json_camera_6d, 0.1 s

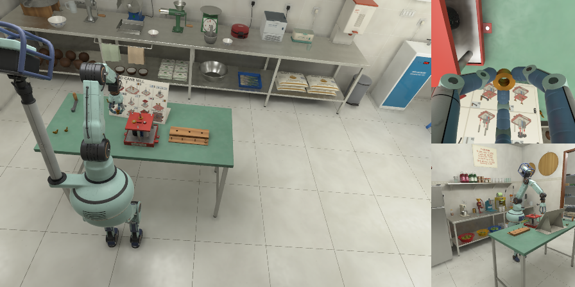R -651 -217 1842, -12 68 73, -87 -42 25, 23, tips 0 -18 146, 18 11 146, -17 10 146. Base. Camera 1437, 11 -68 -73
{"arm": {"position": [-0.651, -0.217, 1.842], "rotation": [-0.479, 0.602, -0.638, -0.870, -0.425, 0.252], "gripper": 0.023, "thumb": [0.000, -0.018, 0.146], "index": [0.018, 0.011, 0.146], "middle": [-0.017, 0.010, 0.146]}, "base": [0.000, 0.000, 0.000]}

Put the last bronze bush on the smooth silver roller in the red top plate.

{"arm": {"position": [-0.600, -0.219, 1.815], "rotation": [-0.433, 0.624, -0.651, -0.896, -0.379, 0.233], "gripper": 0.008, "thumb": [0.000, -0.003, 0.138], "index": [-0.001, -0.001, 0.135], "middle": [0.002, -0.001, 0.135]}, "base": [0.000, 0.000, 0.000]}
